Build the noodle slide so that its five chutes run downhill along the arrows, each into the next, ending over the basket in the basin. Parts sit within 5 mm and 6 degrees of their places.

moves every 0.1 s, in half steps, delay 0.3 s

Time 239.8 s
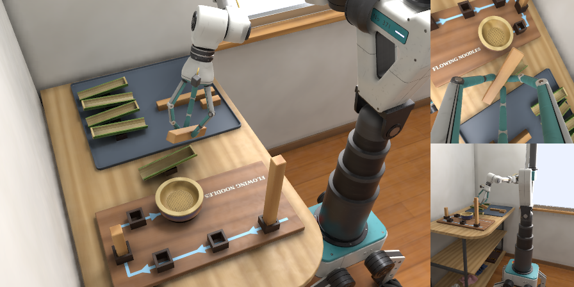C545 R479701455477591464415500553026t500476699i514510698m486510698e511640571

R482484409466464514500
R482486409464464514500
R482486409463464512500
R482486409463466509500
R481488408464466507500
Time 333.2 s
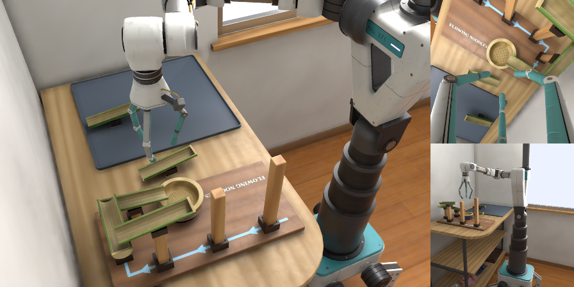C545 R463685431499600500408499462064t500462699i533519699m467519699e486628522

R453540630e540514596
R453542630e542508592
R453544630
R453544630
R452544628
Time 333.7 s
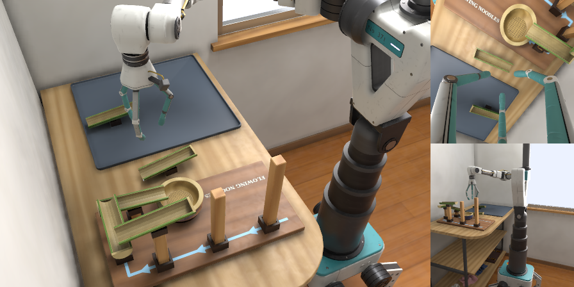C545 R453693457499600499408499462064t500462699i533519699m467519699e493631542

R453546630502500499500
R452548628
R452548626
R455548622
R460546611e527500535
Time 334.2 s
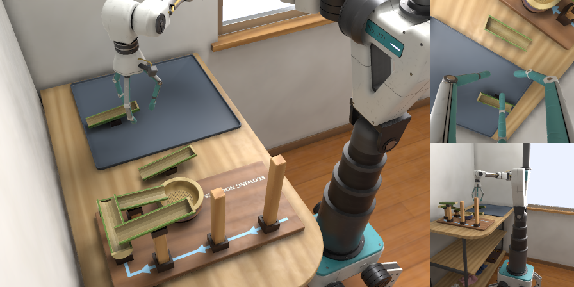C545 R443702483500600499408499462064t500462699i533519699m467519699e502633556

R466544595e522502526
R474536574
R482528554
R491520534
R495512518
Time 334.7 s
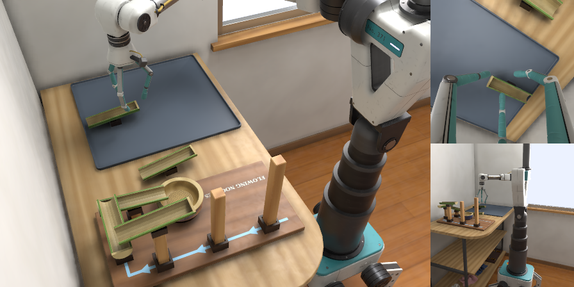C545 R434712505500600499408500462064t500462699i533519699m467519699e507634563

hold
R501500502
hold
hold
R502506499
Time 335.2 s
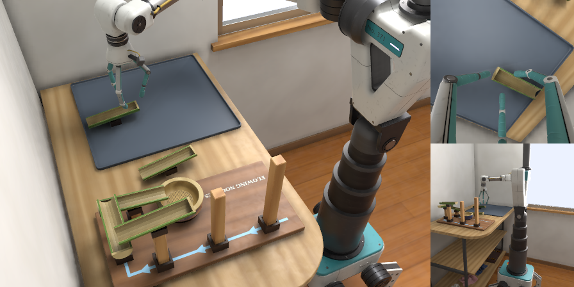C545 R432716511500600500408500462064t500462699i533519699m467519699e508635563

R502516499500498500500
R502528499
R502534499
R502536499
R502536499
R503528498
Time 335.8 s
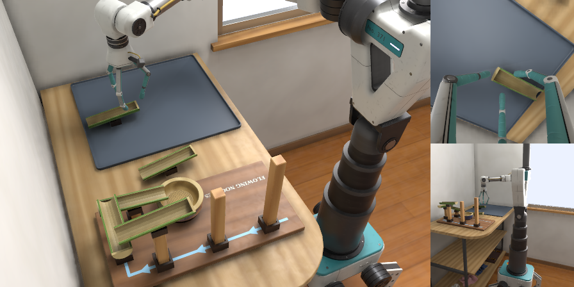C545 R432719511500600500408500461064t500462699i533519699m467519699e508636563

R503518498
hold
R503502501
hold
hold
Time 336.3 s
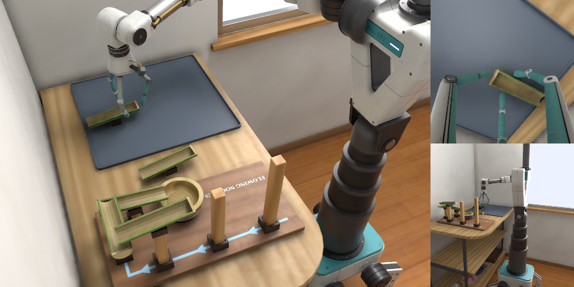C545 R432725511500600500408500461064t500462699i533519699m467519699e507638562

hold
Rt500502500i498499500m502499500
Rt500504500i496498500m504498500
hold
Rt500504500i496498500m504498500
Rt500504500i496497500m504498500
Rt500504500i496497500m504498500
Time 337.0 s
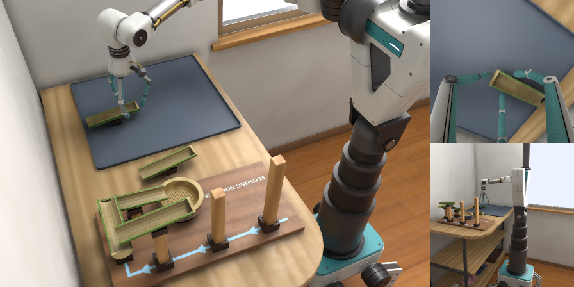C545 R432725511500600500408500461058t500464699i531518699m469518699e508638562

Rt500504500i496497500m504497500
Rt500504500i499500500m499500500
Rt500501500i496499499m503498499
Rt500504499i492496498m508496498
R503496498m508496498
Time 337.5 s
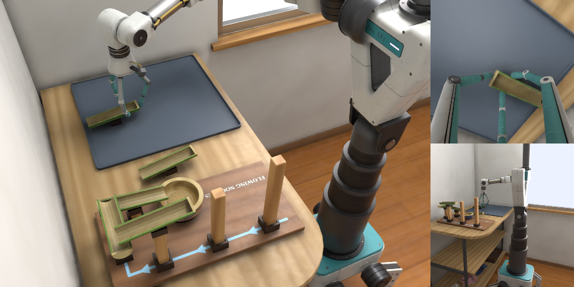C545 R432725511500600500408500461048t500470699i527515700m473515700e508638563

R503490498t500504499i492496498m508496498
R503480498
R502460499
R502444499m508497499
R503432498
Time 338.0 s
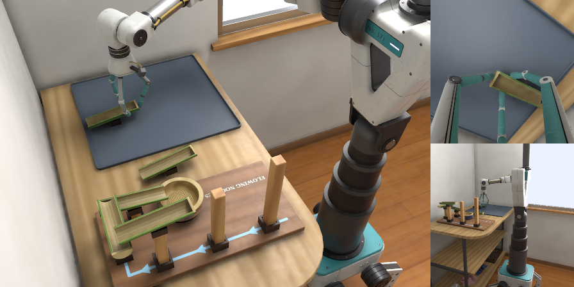C545 R432725511500600500408500461045t500472699i525514699m474514699e508638563

R503432498
R503446498
R503462501
hold
hold
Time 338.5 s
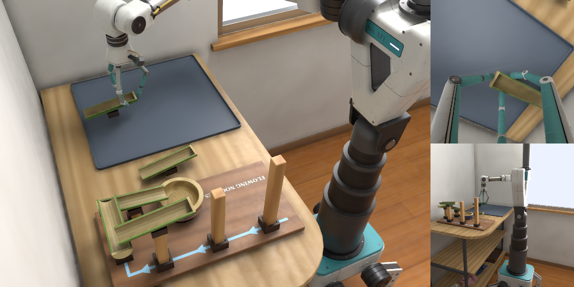C545 R432714511500600500408500461045t500472699i525514699m474514700e508635564

hold
hold
R508490490i492498499
R516482480
R531466456e496486498
R549452433
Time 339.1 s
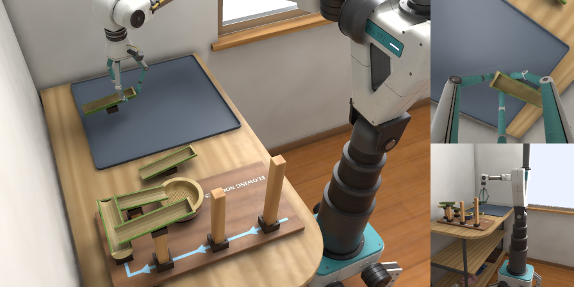C545 R432711511500600500408500461045t500472699i525514699m474514700e508634564

R565440413
R576434399
R580434392
R582436391500502500500
R582438388
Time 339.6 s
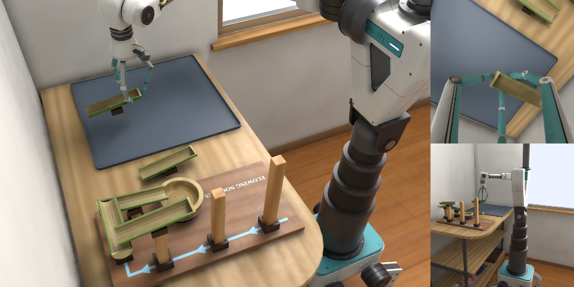C545 R440703499500600500408500461045t500472699i525514700m474514700e507632563

R582440388m509498498
R582442388e466484455
R584442389500502500500
R582442388
R585444388t500502500i491497498
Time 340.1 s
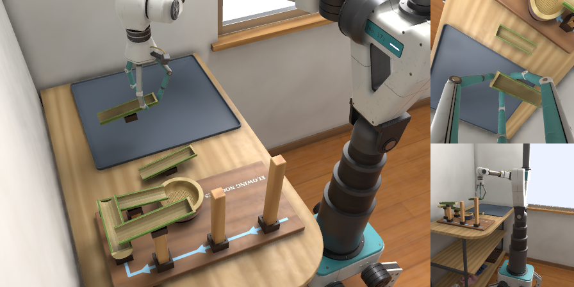C545 R456692477499600500408499462045t500472699i525514700m474514700e502630556

R584446387
R584448387i491498498m509497498
R584448387e461476413
R586450386500502500500e463470409
R585450384e466464403
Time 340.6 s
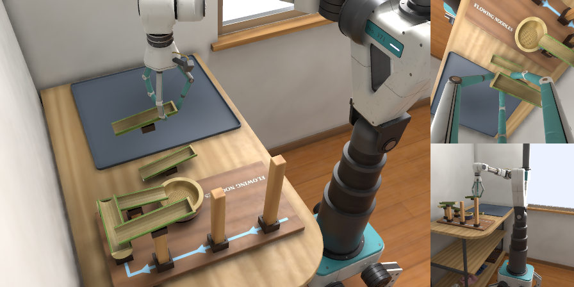C545 R471681455499600500407499462045t500472699i525514700m474514700e493626542

R588454385e473444399
R588456385e479440400
R586458386e484442394
R588460385498502501500
R586464383
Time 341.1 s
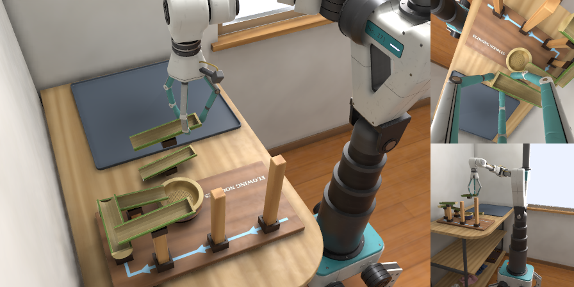C545 R488672433499600500407499463045t500472699i525514700m474514700e486618522

R586468383
R584474387
R578484395
R569496408
R555506429
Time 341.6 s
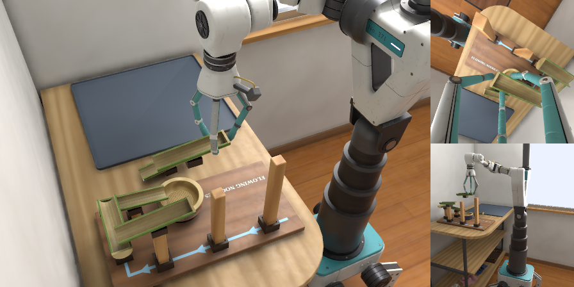C545 R504666410498600500407499464045t500472699i525514700m474514700e485610497

R539514449
R524514470
R514512484
R507506493
hold
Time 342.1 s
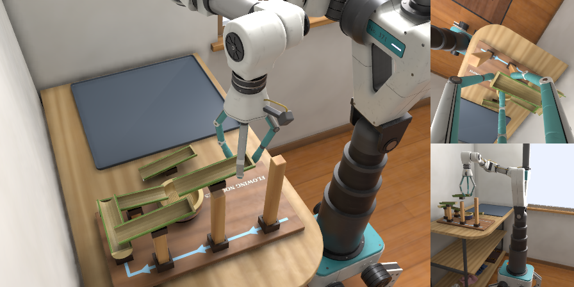C545 R514667396498600500407499464045t500472699i525514700m474514700e487609482

hold
hold
R504502500
R504506500499500503500
R504512500
R503514501
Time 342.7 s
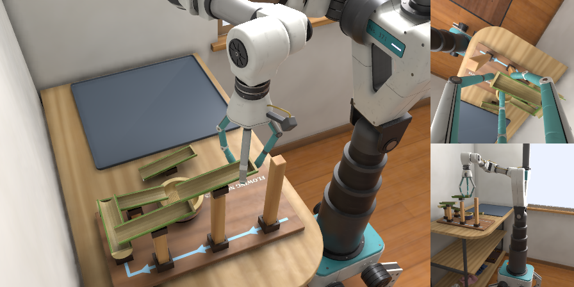C545 R514668396498600500407498464045t500472699i525514700m474514700e487609482

R502518499
R502520499
R503522498
R504520500
R504516500
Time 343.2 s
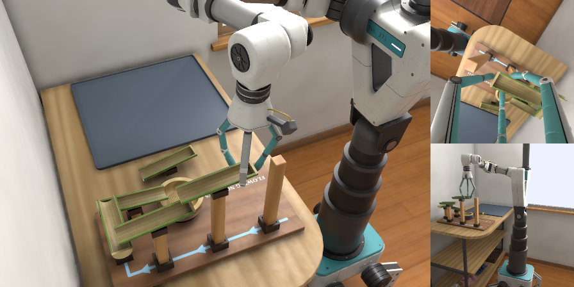C545 R514671396497600500407497464045t500472699i525514700m474514700e487611482

R502512499
hold
hold
hold
hold
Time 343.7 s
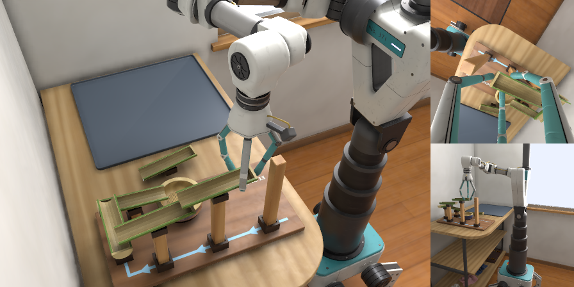C545 R514675396497600499407497464045t500472699i525514700m474514700e486613482

R504500500t500501500i495499499m504498499
Rt500501500i500500501m500500501
Rt500499500i501501500m499501500
Rt500498500i502501500m499501500
Rt500497500i502501499m498501499
Rt500497500i502501500m498502500
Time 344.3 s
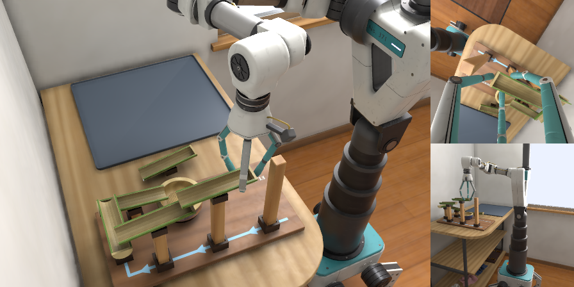C545 R514675396497600499407497464046t500472699i526515700m473515700e486613482

Rt500497500i503502500m498502500
Rt500497500
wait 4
R502494499t500495501i503502500m496502500
R502486499
R503472498t500496500
R503458501
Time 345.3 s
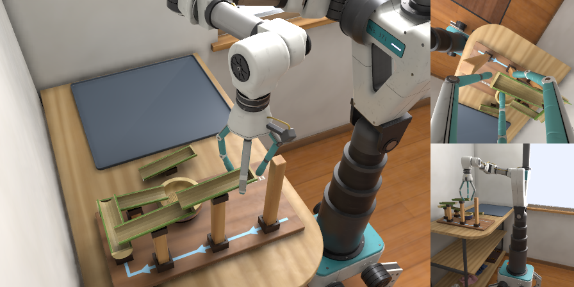C545 R514675396497600499407497464056t500466699i530517700m471517700e486613482

R496450512
R486450530e497470535
R470474560500498500500
R455504586500496500500
R445532604
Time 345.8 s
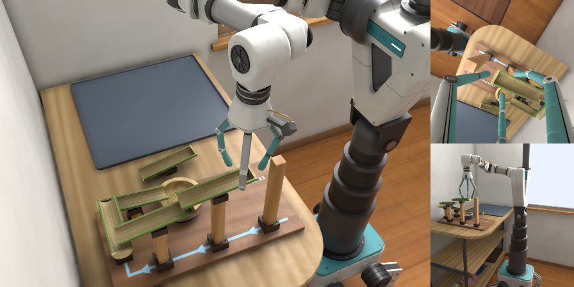C545 R514669396497600499407497464064t500461699i533519700m467519700e487609483

R443550610502496499500
R443562610502494499500
R445568607502494499500
R445572604502494499500
R447574603502494499500
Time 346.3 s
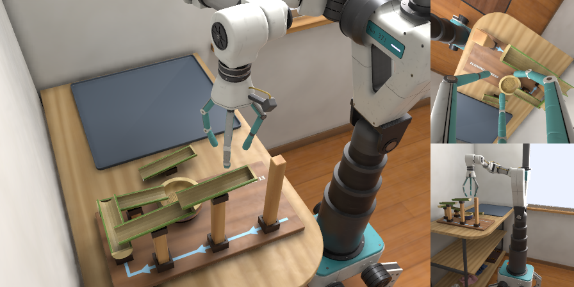C545 R504672414498600499408498462064t500461699i533519700m467519700e484614505

R448578600502494499500
R448580600e530544614
R448584597500494500500
R450584596500494500500
R452588592502494499500
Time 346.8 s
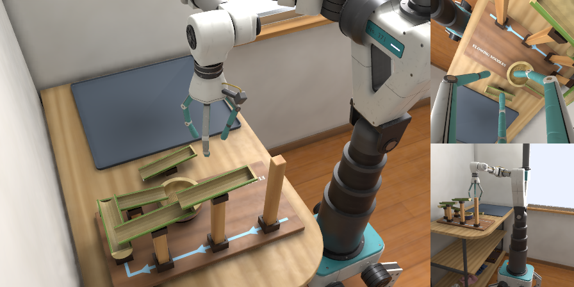C545 R493686434499600499409499458064t500461699i533519700m467519700e488625527

R453588587
R460586575502496499500
R467578564
R477566546
R486552530501498502500
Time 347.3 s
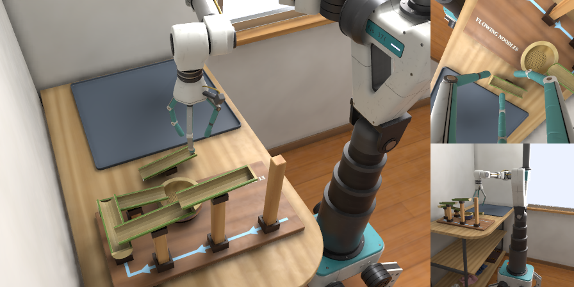C545 R483704453500600500411500455064t500461699i533519700m467519700e495632545

R494534516
R498520508
hold
hold
hold
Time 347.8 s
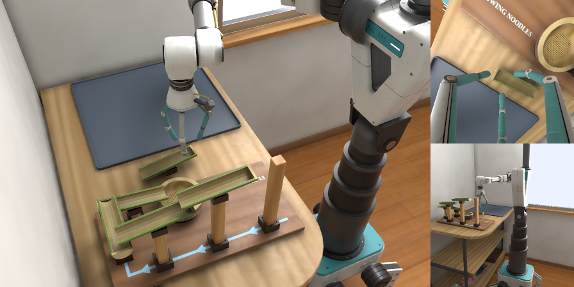C545 R479715461500600500411500454064t500461699i533519700m467519700e498636550

hold
R502508499
R502518499
R502530499
R503536498e502510503
R502540499498500501500e503510501
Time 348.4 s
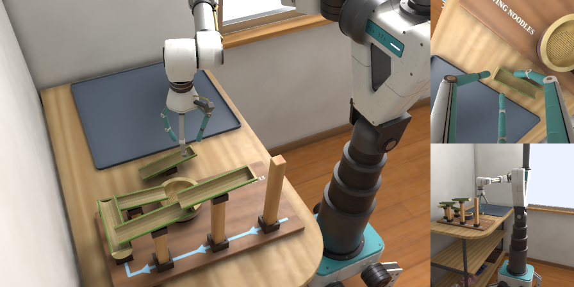C545 R479717461500600500411500454064t500461699i533519700m467519700e498637550

R503538501
R502530499
R503520501
R503510498
hold
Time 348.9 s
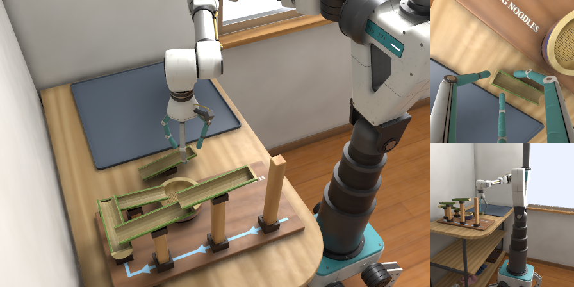C545 R479725461500600500411500454064t500461699i533519700m467519700e498639550

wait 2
Rt500502500i497499500m503499500
Rt500505500i495497500m505498500
Rm505497500
Rt500505500i495497500m505497500
Rt500505500i495497500m505497500
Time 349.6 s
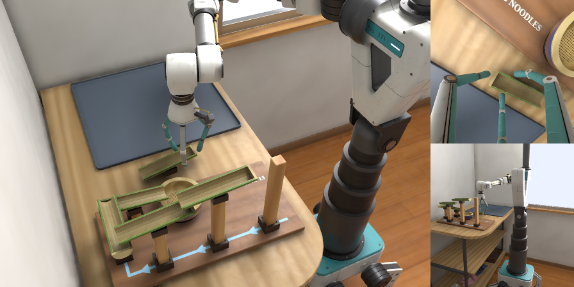C545 R479726461500600499411500454061t500462699i532518700m468518700e499640550

Rt500505500i495497500m505497500
Rt500505500i499500500m501500500
Rt500502499i495497498m505497498
Rt500504499i491495497m509495497
R502490499t500502499
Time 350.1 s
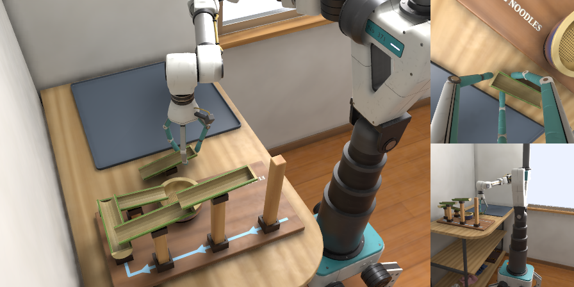C545 R479726461500600499411500454048t500470699i526515700m474515700e499640550

R503480501i492497498m508497498
R502462499t500503499i492498498
R504446500m508498499
R503434498
R503432501
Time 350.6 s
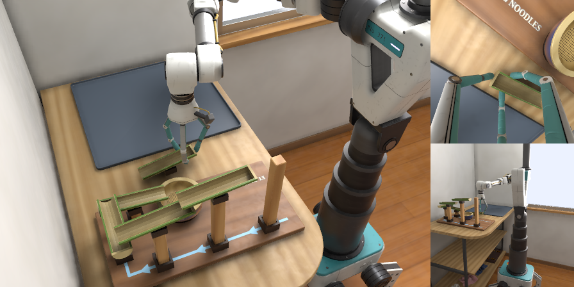C545 R479725461500600499411500454045t500471699i526513699m474514699e499639550

R502446499
R503464501
R503480498
Rt500502500i491498498m509498498
hold
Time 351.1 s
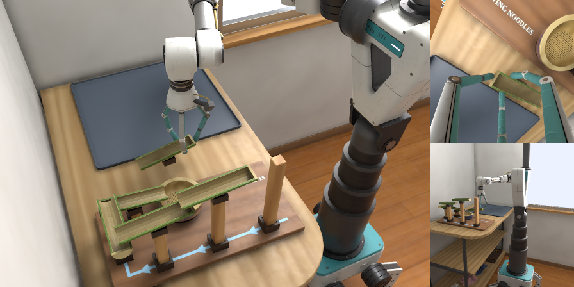C545 R479714461500600499411499454045t500471698i525514699m474514700e498635551

Ri492498499
hold
Rm509498498
R502496499i491498498
R505488497
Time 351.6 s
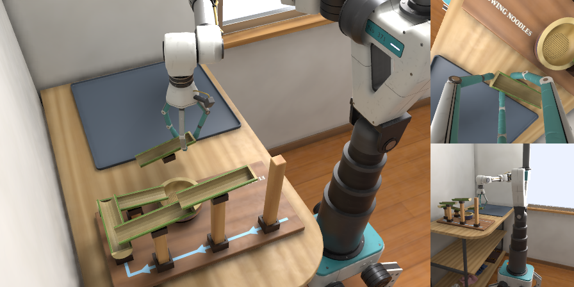C545 R479713461500600499411500454045t500471699i526514699m474514700e498635551

R510472494t500501500
R526442481
R542414469e488464484
R558392453500502500500m509498498
R571384445500504500500
